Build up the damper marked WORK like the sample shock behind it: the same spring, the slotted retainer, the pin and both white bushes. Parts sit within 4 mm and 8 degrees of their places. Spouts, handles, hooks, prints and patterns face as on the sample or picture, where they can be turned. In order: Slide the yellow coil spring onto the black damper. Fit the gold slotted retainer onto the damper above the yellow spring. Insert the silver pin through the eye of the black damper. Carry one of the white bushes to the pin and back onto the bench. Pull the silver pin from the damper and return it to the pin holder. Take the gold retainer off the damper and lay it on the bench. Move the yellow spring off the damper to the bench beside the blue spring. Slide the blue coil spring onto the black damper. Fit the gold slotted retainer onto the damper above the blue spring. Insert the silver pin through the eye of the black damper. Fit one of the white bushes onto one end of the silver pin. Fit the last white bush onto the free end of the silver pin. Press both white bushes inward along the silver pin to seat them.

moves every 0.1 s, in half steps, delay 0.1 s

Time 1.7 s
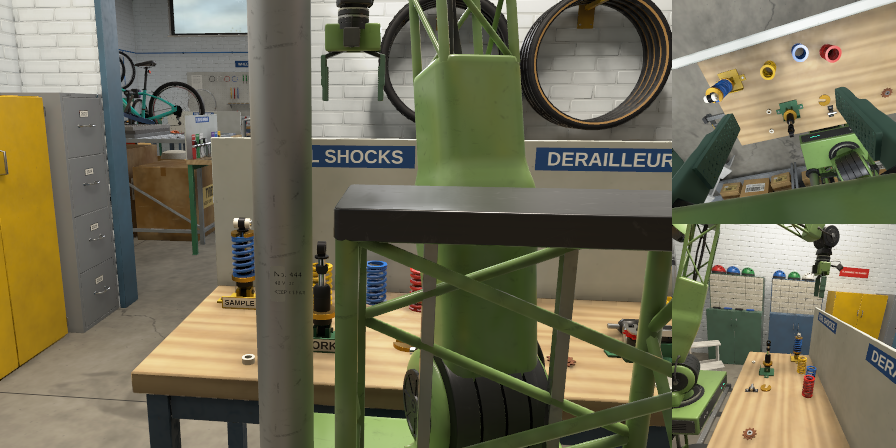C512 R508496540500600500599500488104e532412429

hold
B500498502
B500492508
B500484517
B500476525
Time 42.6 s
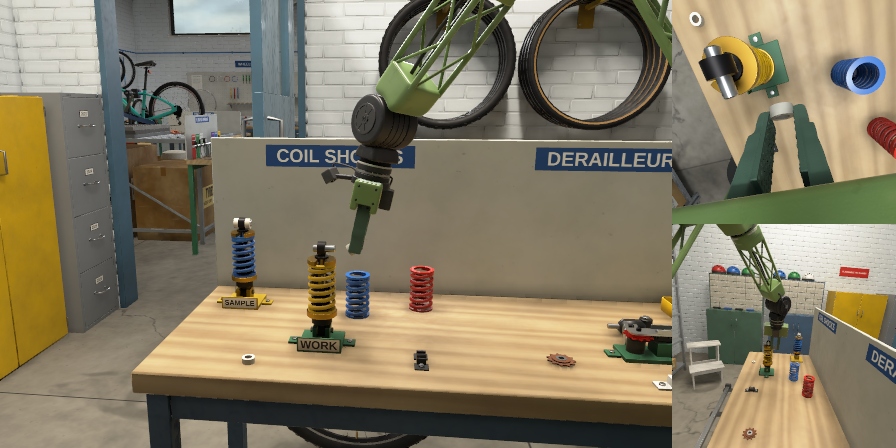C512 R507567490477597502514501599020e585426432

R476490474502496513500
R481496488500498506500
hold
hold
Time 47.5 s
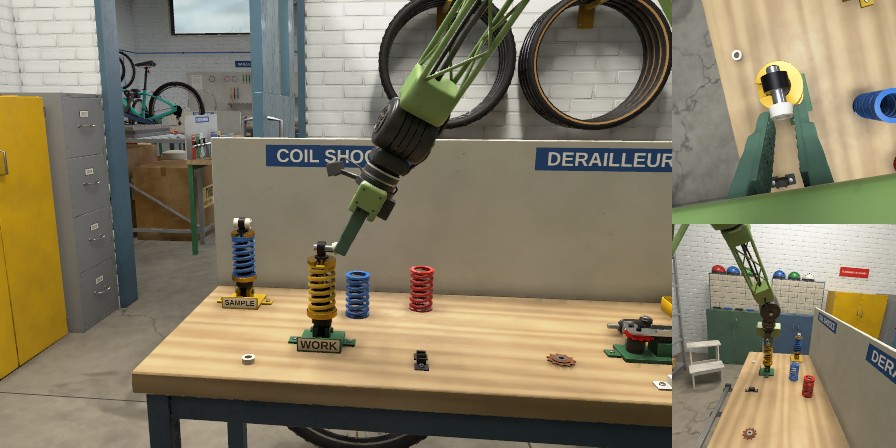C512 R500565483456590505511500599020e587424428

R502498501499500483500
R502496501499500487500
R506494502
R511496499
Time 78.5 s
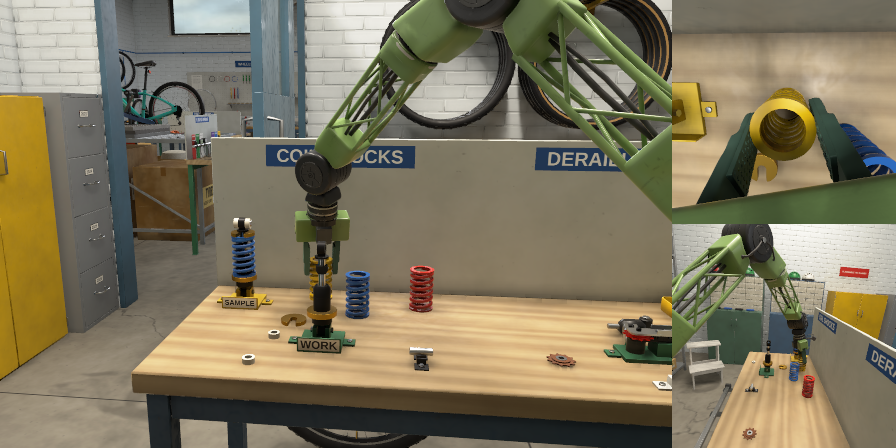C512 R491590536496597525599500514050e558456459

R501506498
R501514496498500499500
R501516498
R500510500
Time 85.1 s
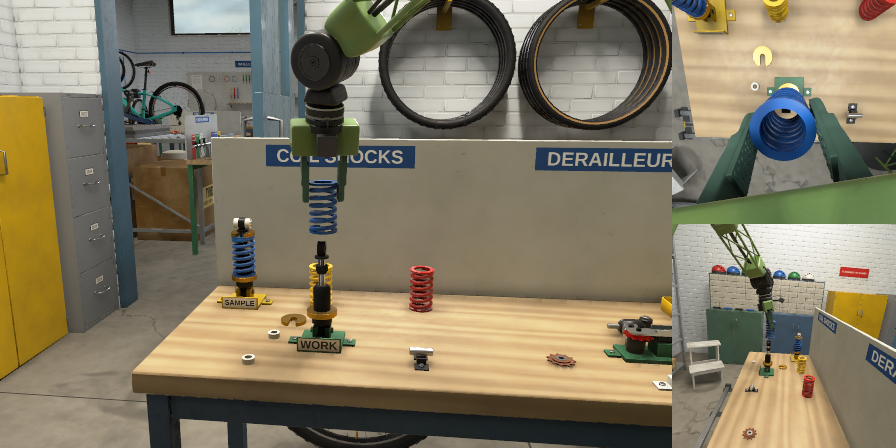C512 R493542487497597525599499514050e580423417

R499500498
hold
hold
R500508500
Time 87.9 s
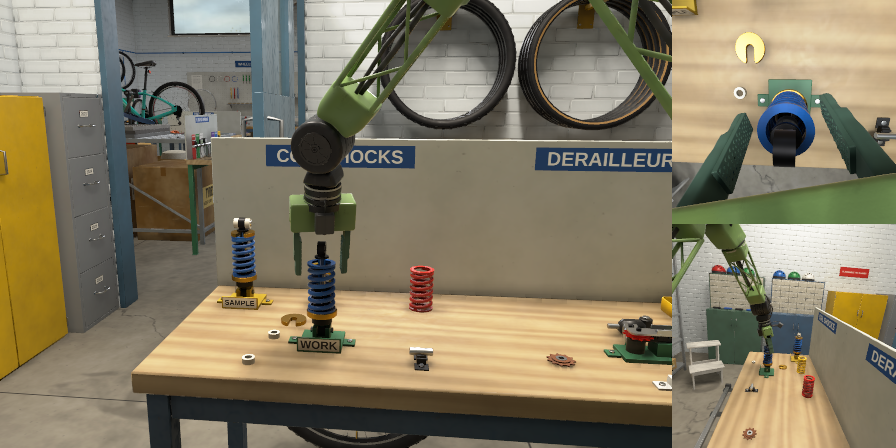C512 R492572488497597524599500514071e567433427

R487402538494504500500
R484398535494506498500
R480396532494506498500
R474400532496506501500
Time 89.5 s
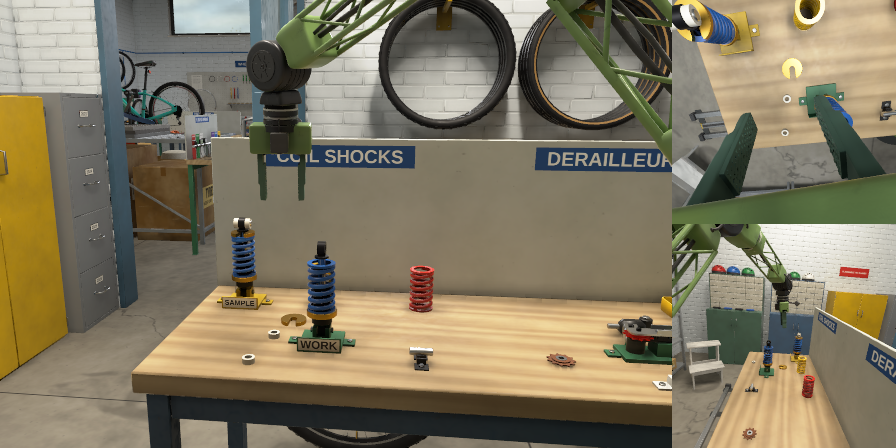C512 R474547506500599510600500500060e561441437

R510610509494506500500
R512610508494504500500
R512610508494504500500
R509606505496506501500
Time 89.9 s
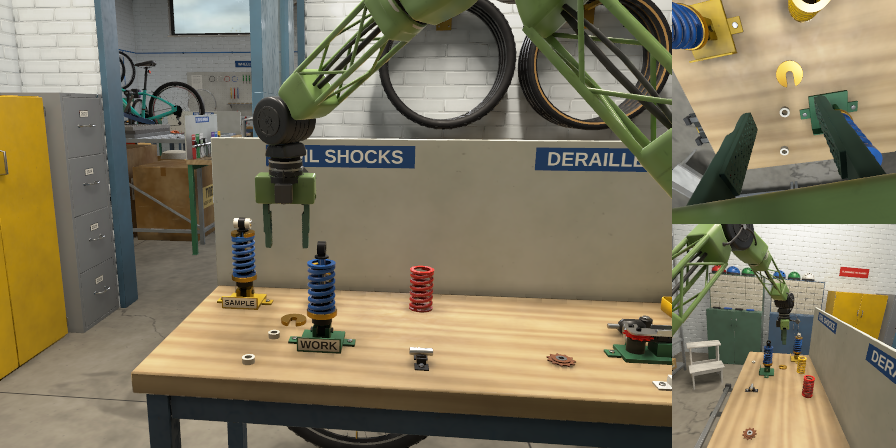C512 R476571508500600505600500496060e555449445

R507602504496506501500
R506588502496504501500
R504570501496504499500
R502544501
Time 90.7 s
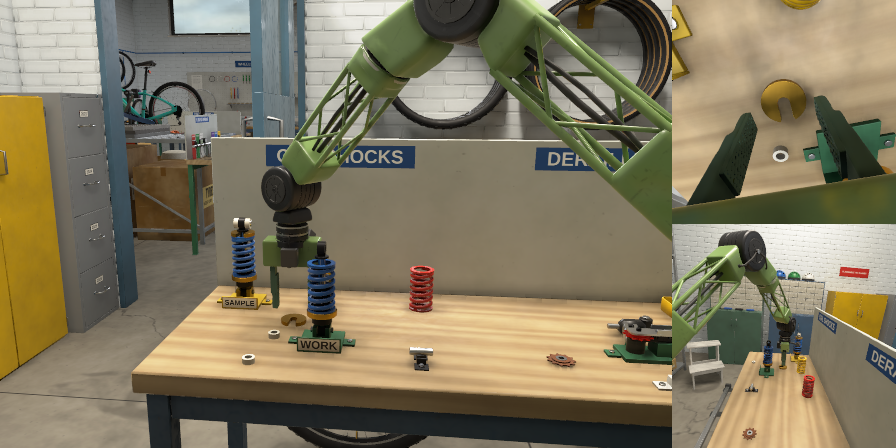C512 R478600509500600500600500491060e547462455

hold
hold
R500510500
R500518500
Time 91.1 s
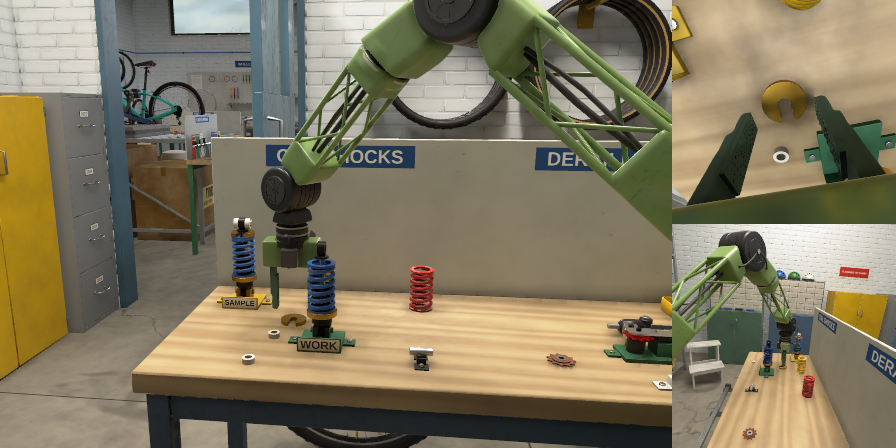C512 R478600509500600500600500491060e547462455

R500528500
R501528498
R500524500
R500518500
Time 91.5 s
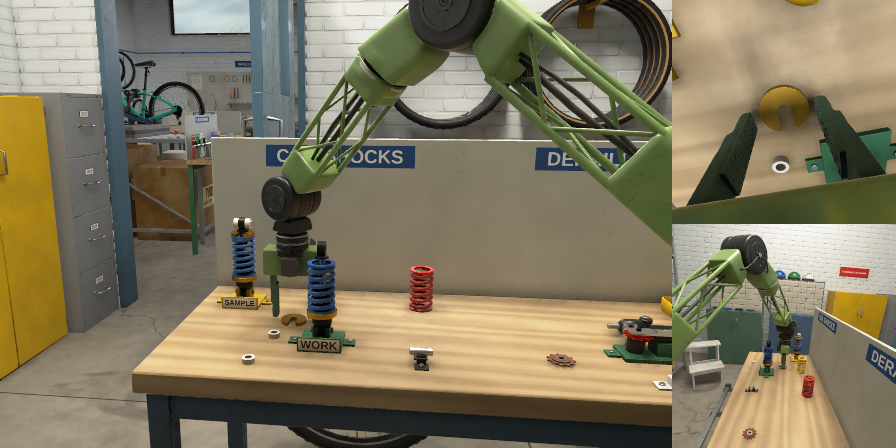C512 R478605509500600500600500491060e545464456

hold
hold
R500498500499500502482
R500500500
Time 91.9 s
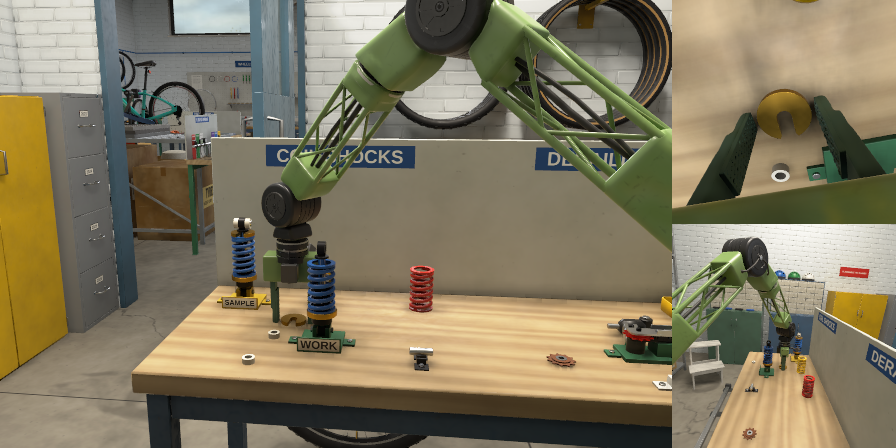C512 R478608509500600500600500491060e544466457

R500500500500500500500
hold
hold
hold
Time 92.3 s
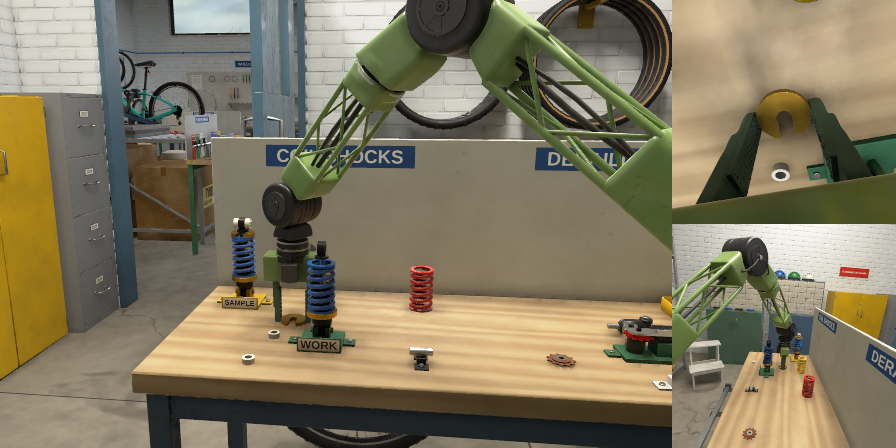C512 R478608509500600500600500491050e544466457

R500498500500500500490
R500488500
R502474501
R509450498
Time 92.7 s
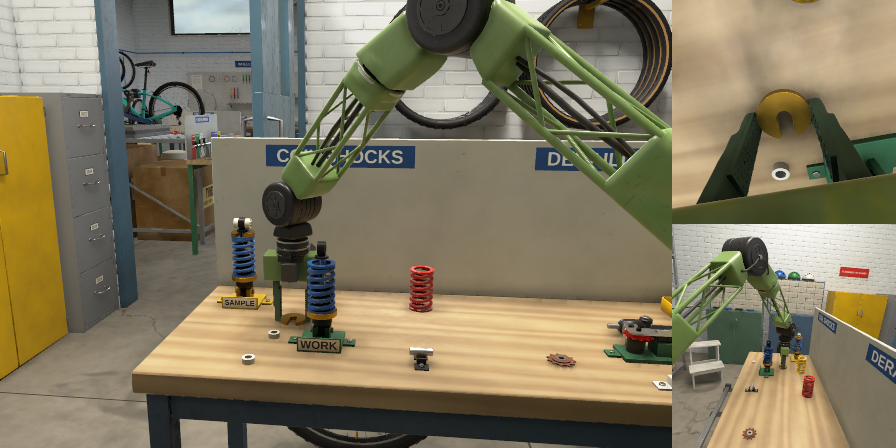C512 R478607509500600500600500491050e545465456

R517430499
R528412498
R537408496500502500500
R542406491
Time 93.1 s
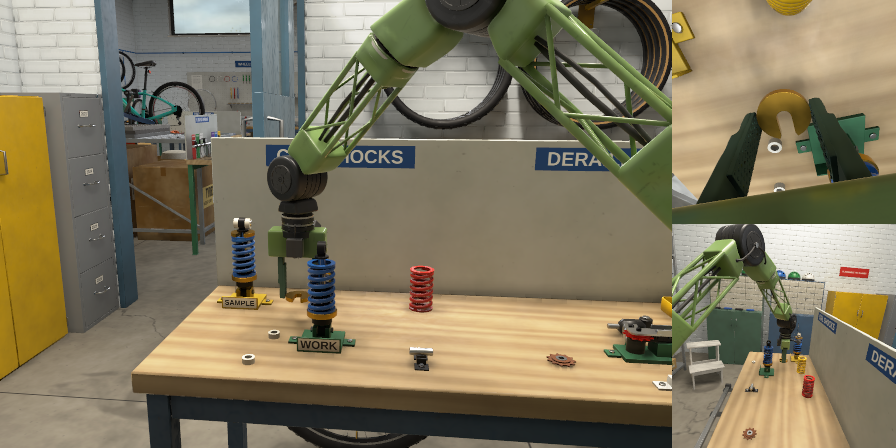C512 R481593509499600500600501491050e551456452

R543410487
R541424481
R536438477
R525460470
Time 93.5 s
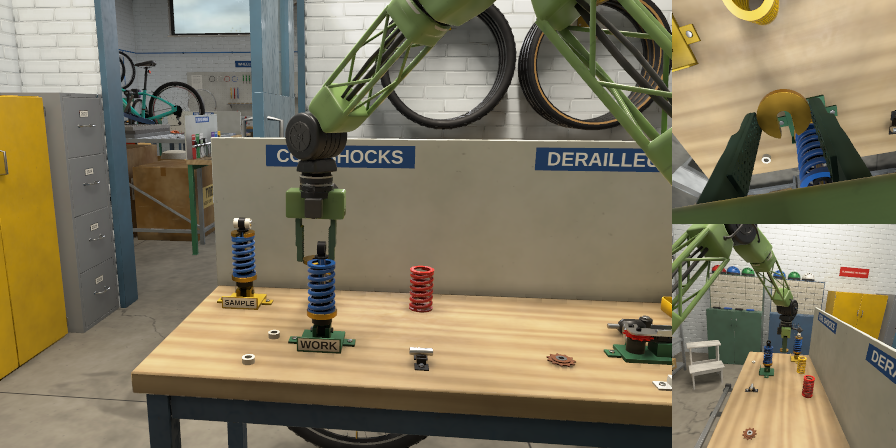C512 R491574506499600500599501490050e563444445

R516478467
R506494473
R502502480
R499504489
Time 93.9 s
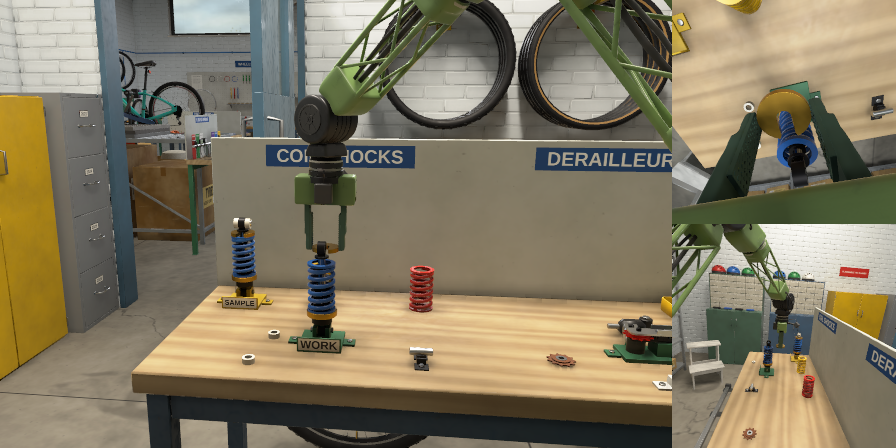C512 R495568500499600500599501490050e568438440

hold
hold
hold
R500502492
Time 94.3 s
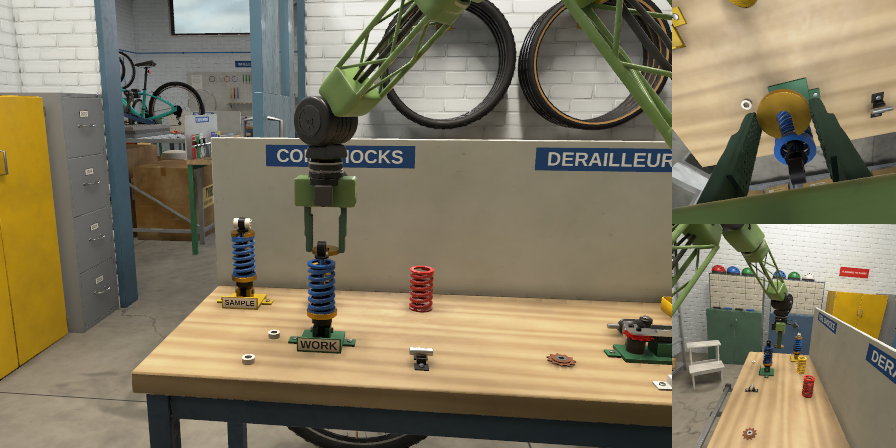C512 R495568498500600500599500490050e568438439

R499502483500498500500
R498502479
R500504479501498498500
R499504481
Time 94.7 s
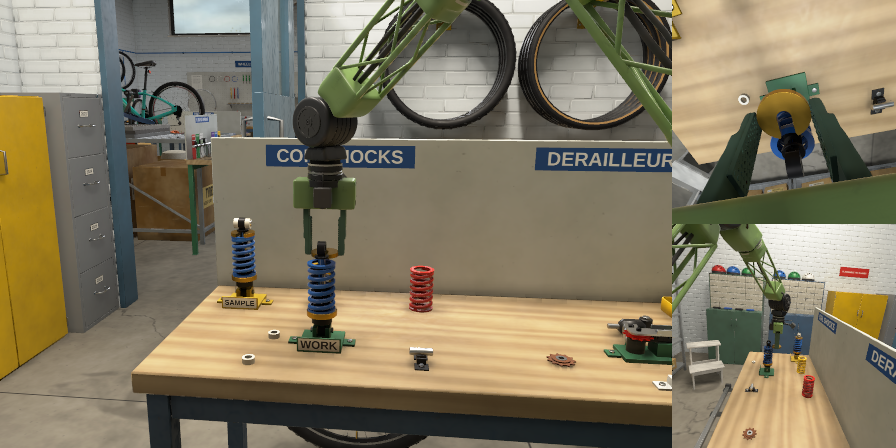C512 R494569495500600500600500491050e568437437

R495500480
R496500478
R497500474
R497500474
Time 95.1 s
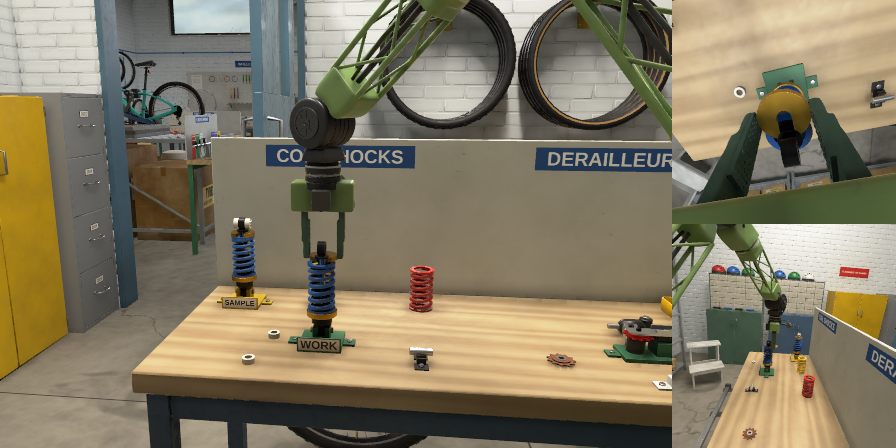C512 R494569490500600500600500491050e567436435

R497500474
R498500479
R499500483
hold
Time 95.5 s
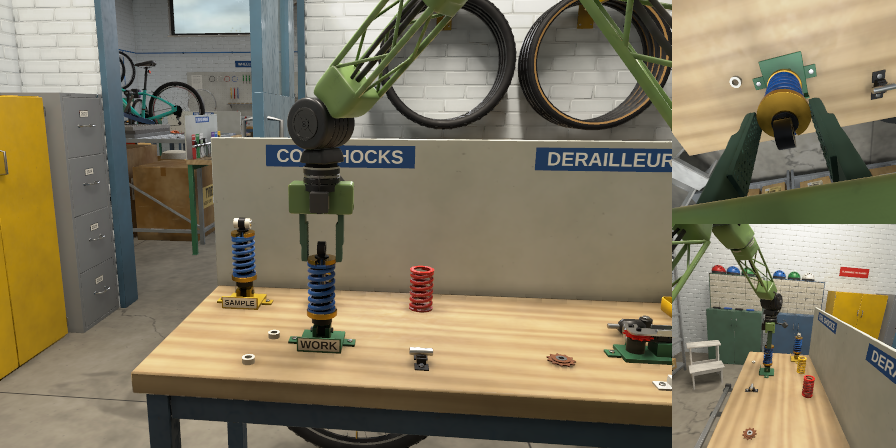C512 R493569485500600500600500491050e567435432

R499500496500500500514
hold
hold
hold
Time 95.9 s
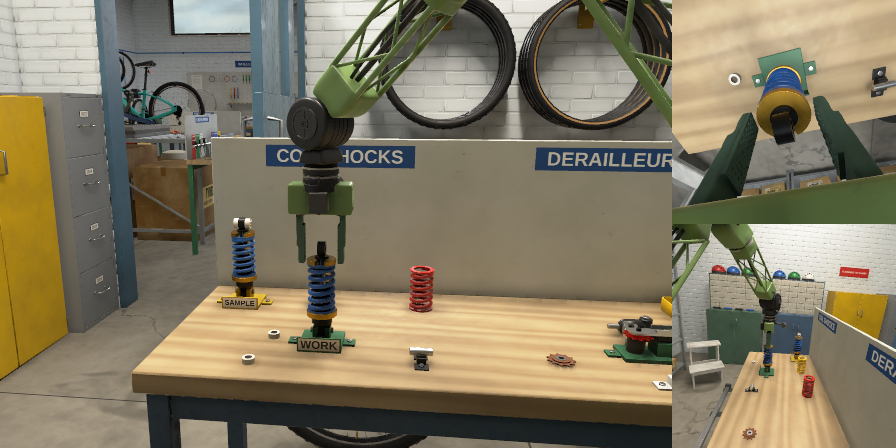C512 R493569484500600500600500491064e567435431

hold
R500492494
R501480484498498499500
R502462465500488500500
R502452451499476502500
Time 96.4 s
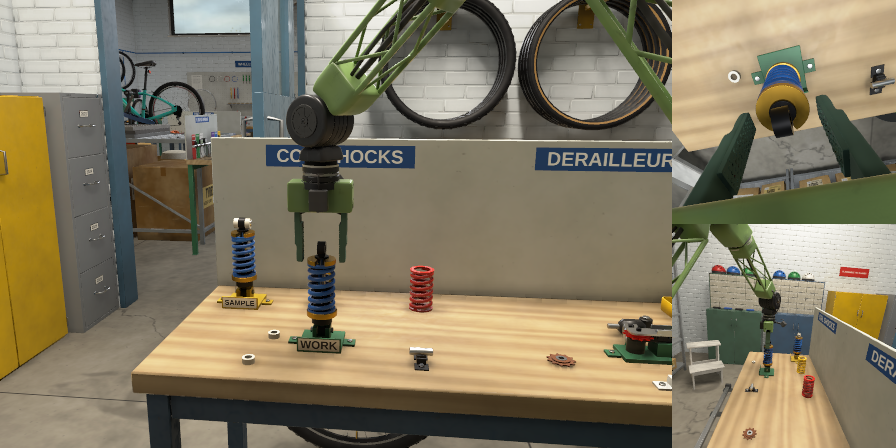C512 R493567482500600500600500492064e568434430

R504444435500468500500
R510444430500464500500
R515446425500464500500
R523448426498464499500
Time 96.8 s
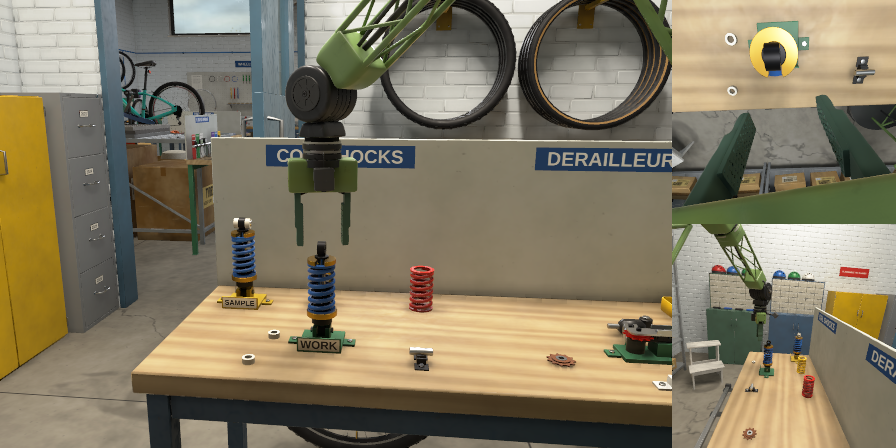C512 R494556469500600500599500514064e575426419

R533456428498464499500
R544464434500466500500
R553478446500468500500
R561496461498470499500
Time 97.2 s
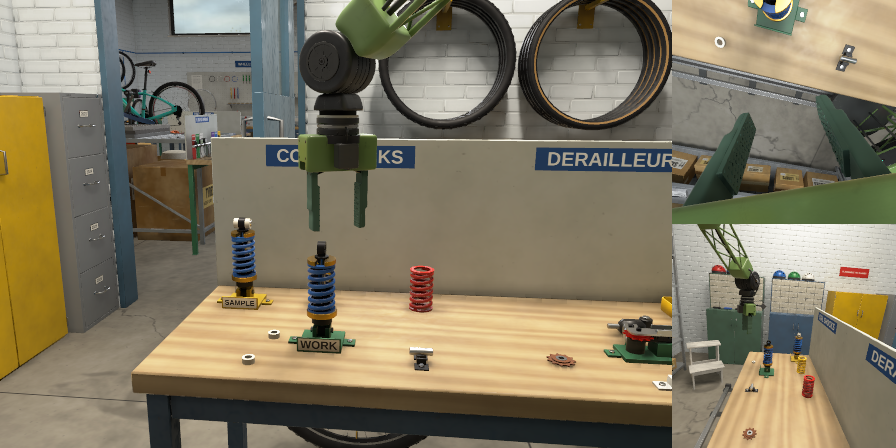C512 R501546454500600500592500540064e586419408

R570518482498470499500
R575536499500468500462
R573552513501466498500
R569560522501464498500
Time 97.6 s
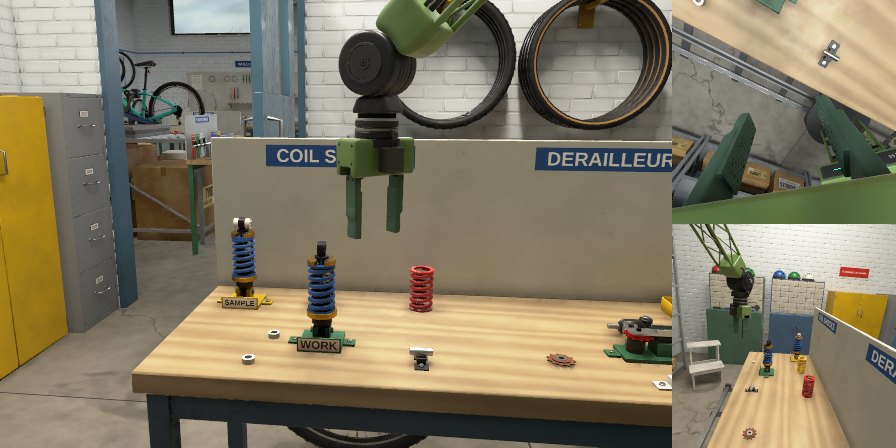C512 R516549449499600500580500561063e596414404

R559566527500464500500
R554570530500464500500
R547576532501464498500
R543578531501464498500
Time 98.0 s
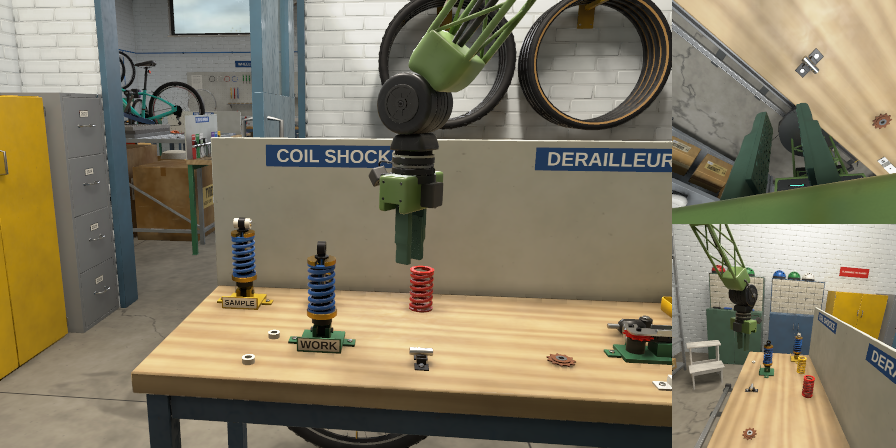C512 R530563455499600500560500580026e595416410

R537580529500464500500
R532582528500464500500
R527584522500464500500
R520580518500466500500
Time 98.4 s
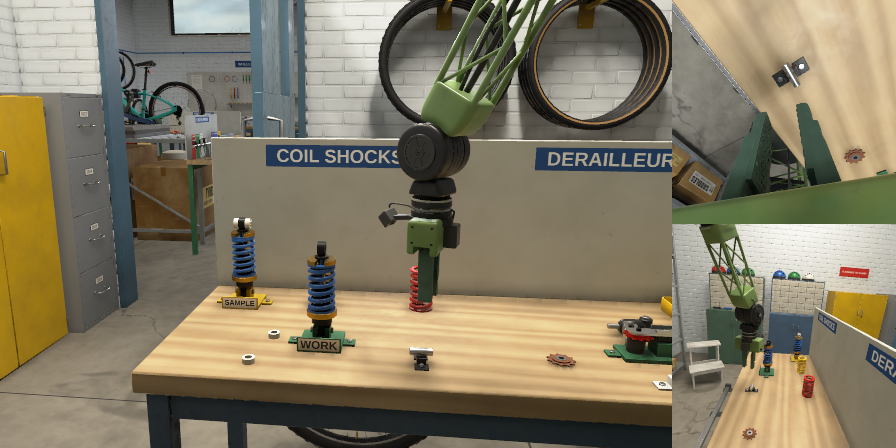C512 R538581461500600500536500593026e588421422

R511570513500472500500
R507556506501478498500
R504538501502486501500
R500522500502492501500
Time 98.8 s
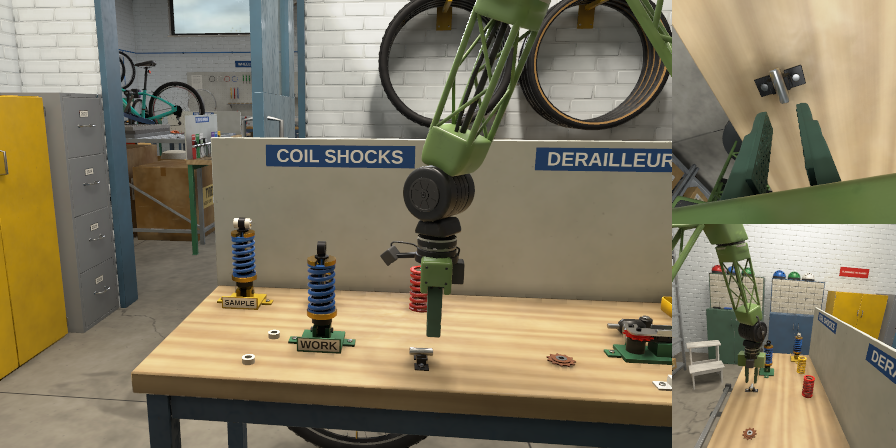C512 R541596464500600500515500599026e579429432

R500510500
hold
hold
hold
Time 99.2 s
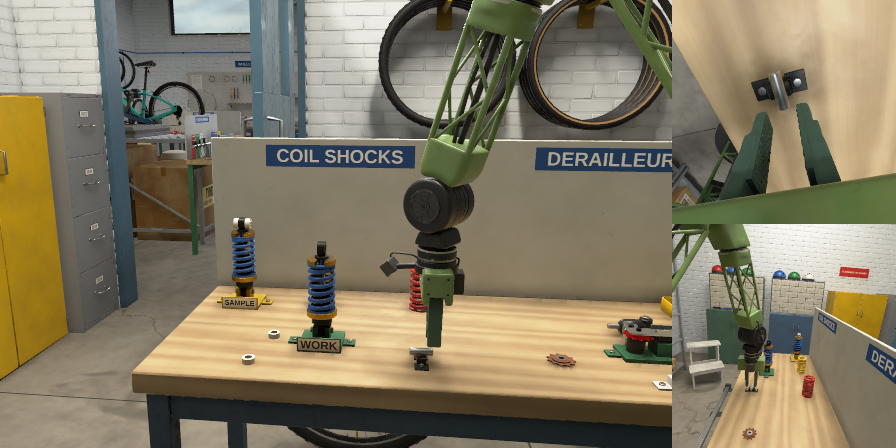C512 R541600464500600500511500599026e577431434

R502510501
R502520501500498500500
R500528500
R500530500
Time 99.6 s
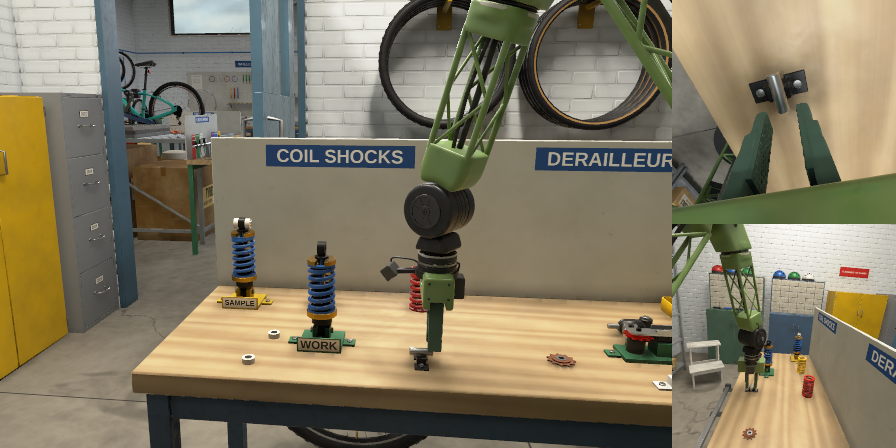C512 R541602464500600500510500599026e576432435

R500526500
R500518500
R500508500
hold
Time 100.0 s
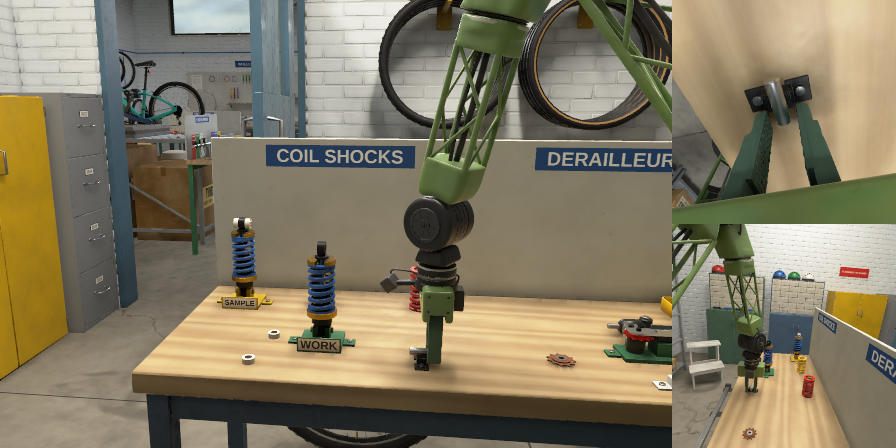C512 R541607464500600500510500599026e572435438

hold
R500500500498500499480
hold
hold
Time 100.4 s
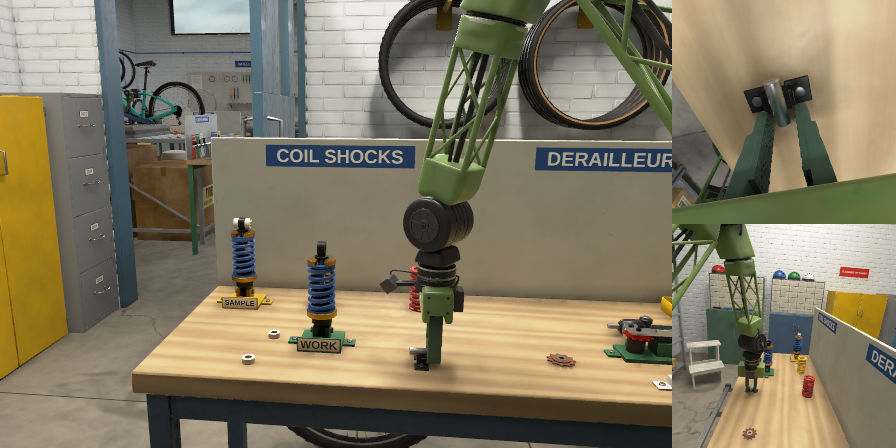C512 R541607464500600500510500599018e571435439

hold
hold
hold
R500494500
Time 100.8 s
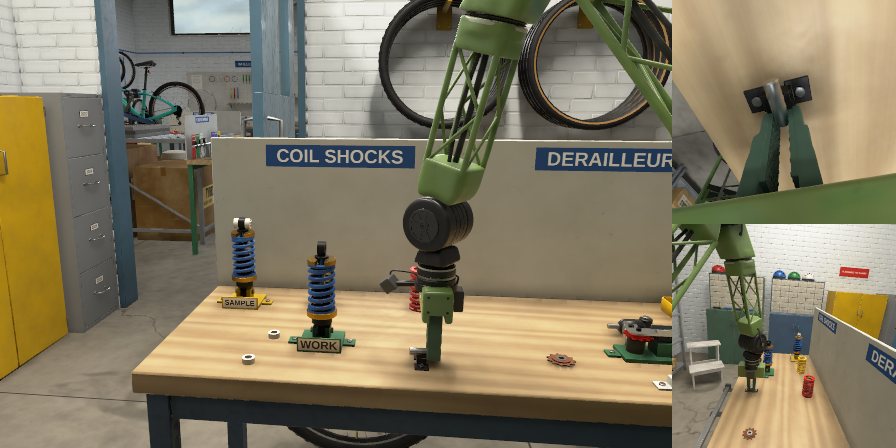C512 R541607464500600499510500599011e571436439

R499484502
R495466505
R487448511
R476430518
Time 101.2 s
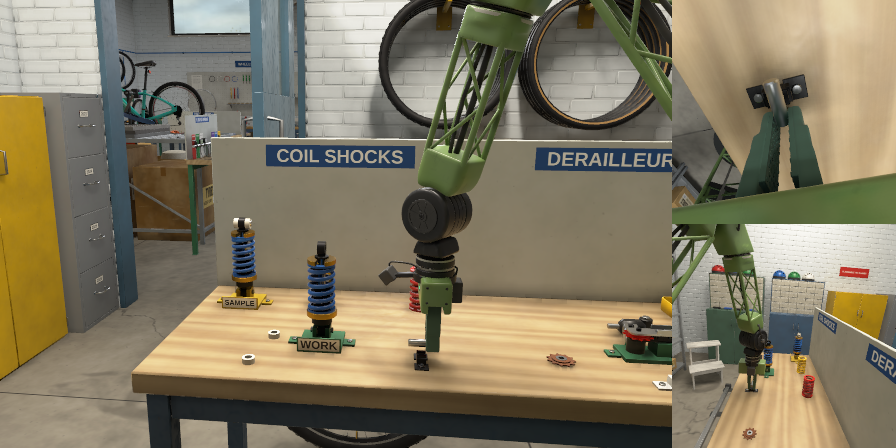C512 R540602465500600499510500599011e574433437

R465422527
R455422533
R448426535
R443430538
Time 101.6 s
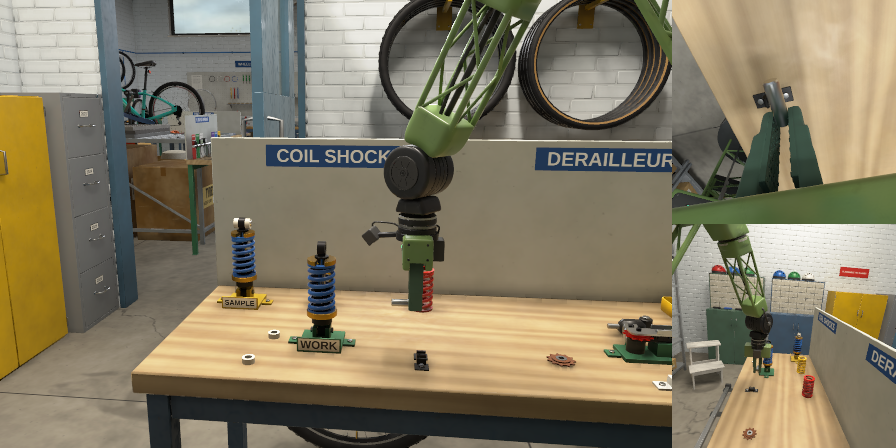C512 R532586471500600499510501599011e581427430

R439434539
R433442537
R432450533
R436464527
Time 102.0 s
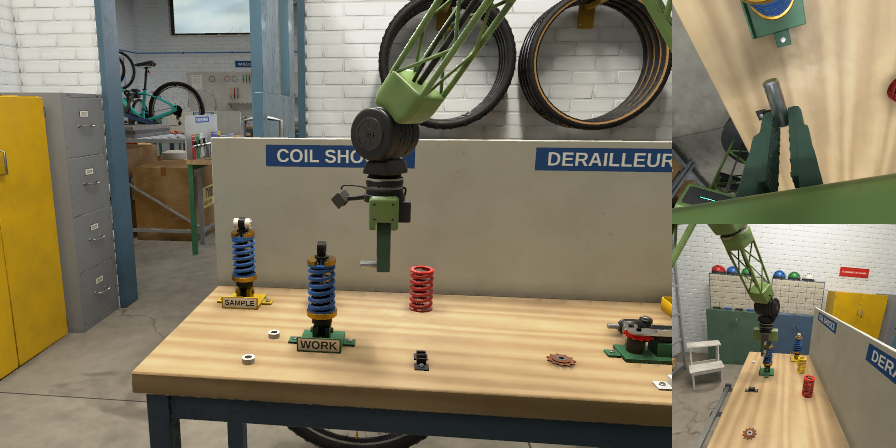C512 R518572479501600499510501599011e582426428

R444476519501502502500
R457488513
R473494507
R485500502
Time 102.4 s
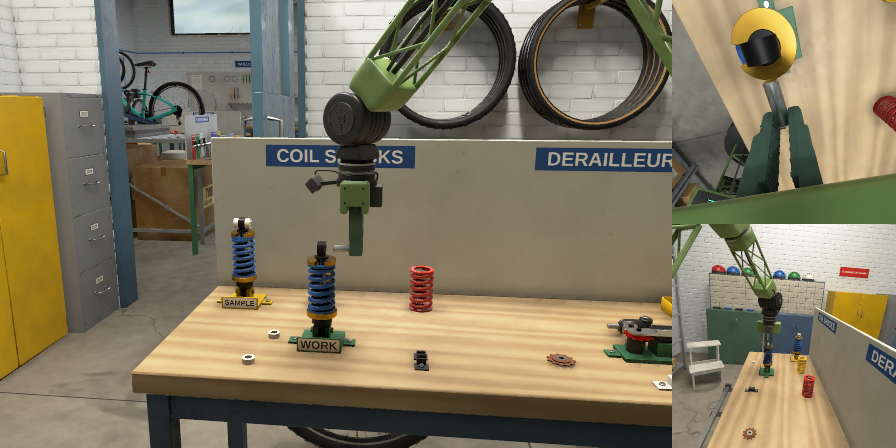C512 R508567483500600500511500599011e578428429

R494500500
hold
hold
hold
R496500499
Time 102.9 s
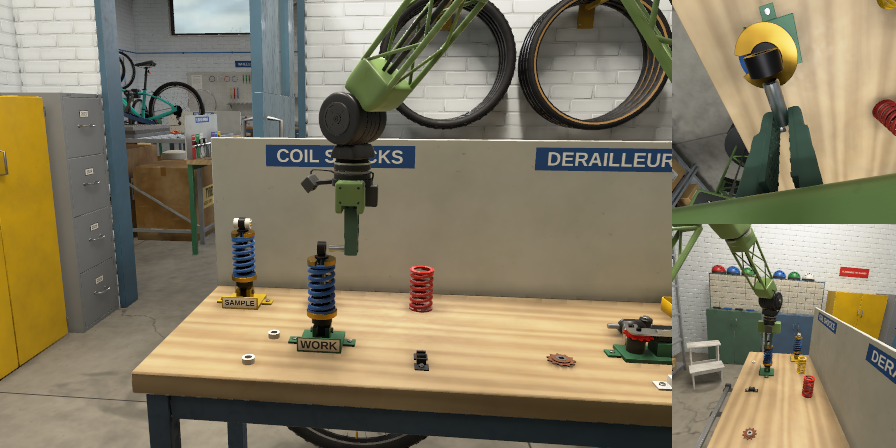C512 R506567483500600500511500599011e577429429

R492502500
R490502499
R491500502
R491498502
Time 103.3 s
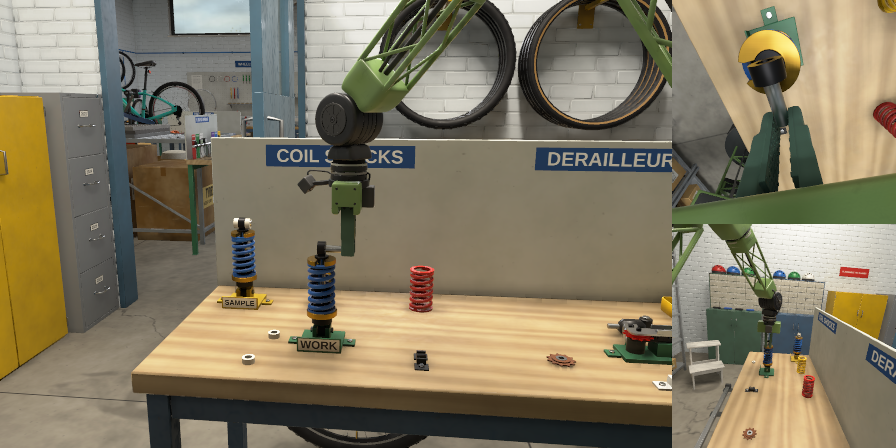C512 R505567483500600500511500599011e576430429

R491500502
hold
hold
hold
R492500500
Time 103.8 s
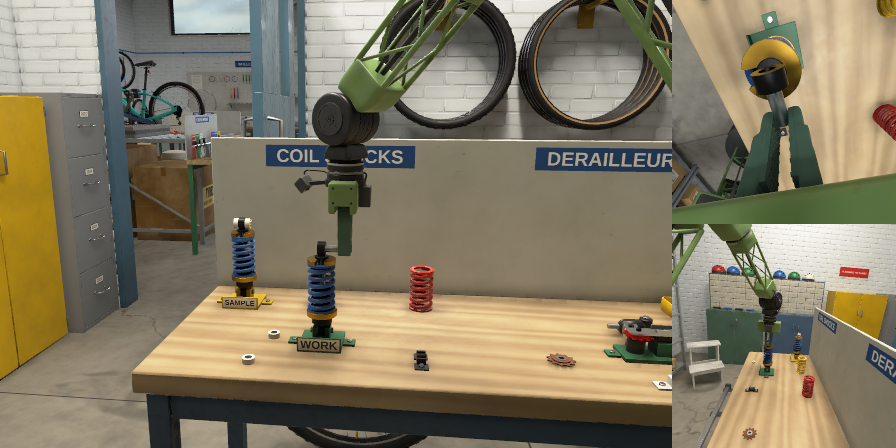C512 R503567483500600500511500599011e575430430

R483500501
R480500503
R485500502
R489500501
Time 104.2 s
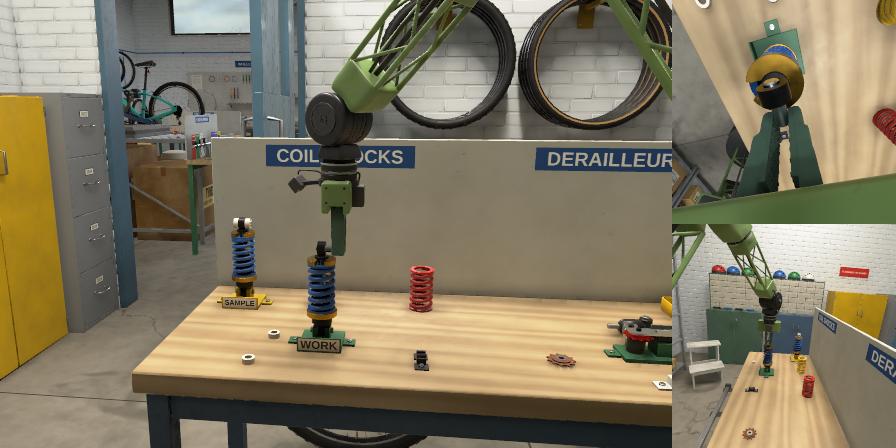C512 R500567483500600500511500599011e573431430

R496500501500500500515
R498500499
hold
hold
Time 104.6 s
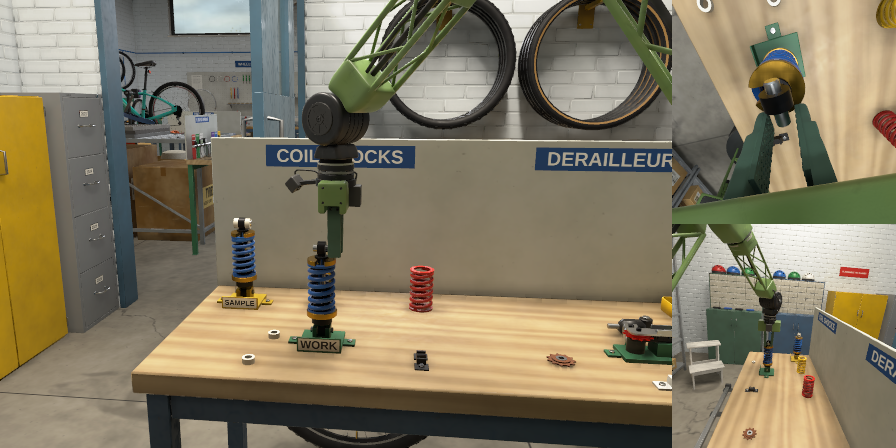C512 R499567483500600500511500599026e572432430

R502498501
R511492499
R520482495501500498500
R529472485500500494500
